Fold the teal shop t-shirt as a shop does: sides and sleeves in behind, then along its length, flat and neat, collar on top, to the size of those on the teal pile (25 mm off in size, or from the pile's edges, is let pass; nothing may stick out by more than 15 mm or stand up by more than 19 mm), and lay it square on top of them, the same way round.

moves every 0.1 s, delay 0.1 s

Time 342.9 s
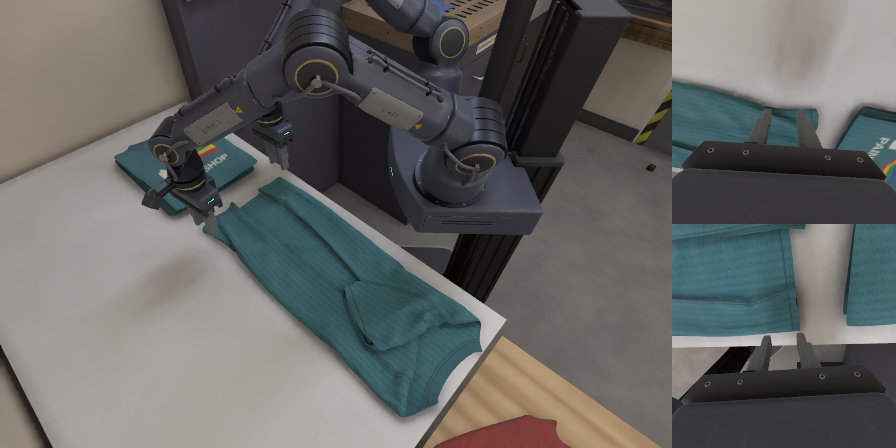C549 R461672452507599493428510569036e498560496 L426667393500600500421500561036e492566385

R501499491500497500500 B500503485
R502499492500497500500 B500503486
R501500494500497500500 B500503486
R501500493 B500503487
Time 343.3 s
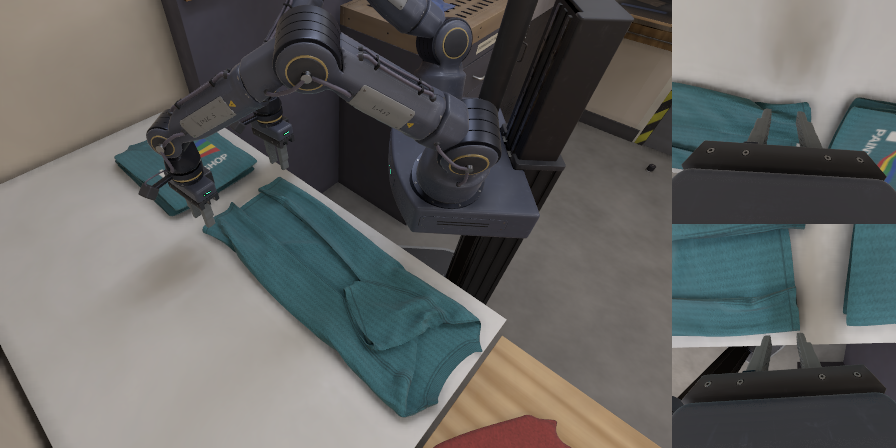C549 R462672452508599493428510569036e499561496 L424667399500600500423500564036e489566388

R501499493500498501500 B500503488
R501499494500498501500 B500503489
R501499495500498500500 B500502490
R501499495500498500500 B500502491
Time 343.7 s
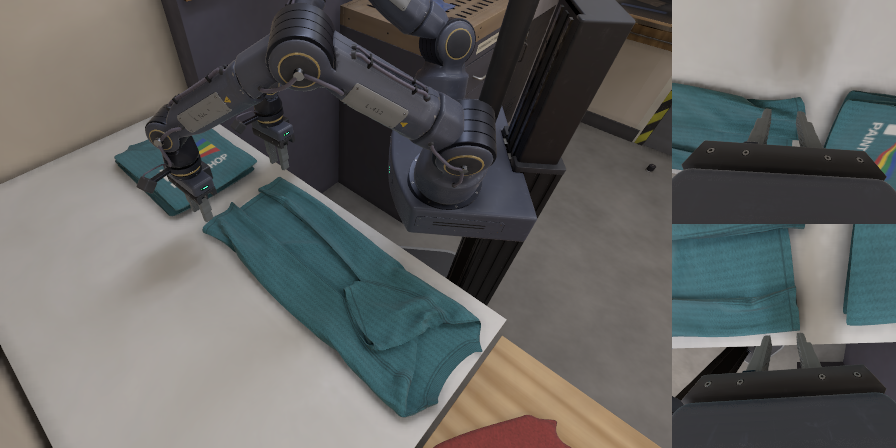C549 R462672452507600493428510569036e501562496 L422667403500600500426500567036e487566390

R501500496 B500502492
R501500496500499500500 B500502493
R501499497500499500500 B500501494
R501499498500498500500 B500501495
